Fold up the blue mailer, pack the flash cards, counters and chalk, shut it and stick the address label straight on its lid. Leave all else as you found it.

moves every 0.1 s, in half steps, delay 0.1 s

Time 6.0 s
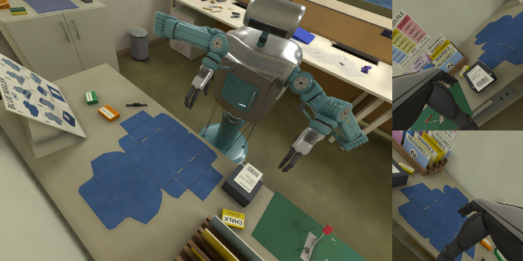C550 R521634397500600500438500421096t515488623i521606624m504606625e478591461 L608640338500600500562500579096t515512623i521394624m504394625e683633365

hold
R500496500 L500496500
R502484502e502492502 L500484502e508474504
R502468502e506480506 L502470502e514452510
R502456502e508466510 L502456502e516438512
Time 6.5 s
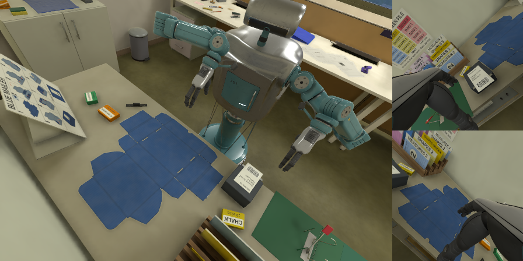C550 R521631397501600500438500421096t515488623i521606624m504606625e479590462 L608638338500600500562500579096t515512623i521394624m504394625e683631365

R500450502498500500500e510460512 L502448502498500502500e512434510
R500446500e510458512 L500444500e506438504
R500450500e510460510 L500450500500500500500e500450502
R500456500e510460508 L500456500e498454504
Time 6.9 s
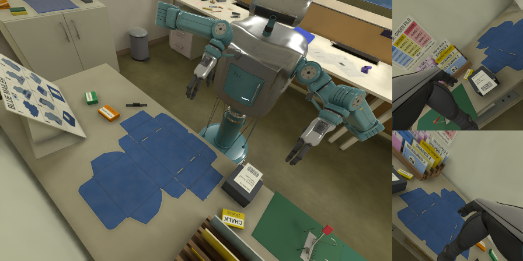C550 R521620398500600499438500421096t515488623i521606624m504606625e480582464 L608627338499600499562501579096t515512623i521394624m504394625e686618367

R500454500e510458510 L500456500e500454504
R500458500e508462508 L500458500e500458504
R500462500e508464508 L498460498e498462504
R500460500e508460508 L498458498e496460504
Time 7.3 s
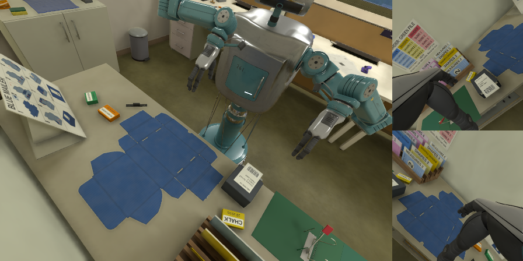C550 R522611398501600500438500421096t515488623i521606624m504606625e482574466 L609618338500600499562501579096t515512623i521394624m504394625e686608367

R500456500e510456508 L500456500e498458504
R500460498e508460508 L500460500e498460504
R498462498e508464506 L498462498e498462504
R498464498e508464506 L498464498e498460504
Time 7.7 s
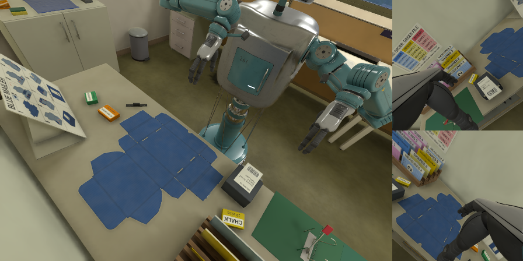C550 R521602397500600499438500421096t515488623i521606624m504606625e484565468 L608609338500600499562501579096t515512623i521394624m504394625e685600368

R498468500502500500500e506466506 L500470500e502462506
R500480500e504476504 L500482500e504470508
R500494498 L500494498502500500500e500486504
Le498496500
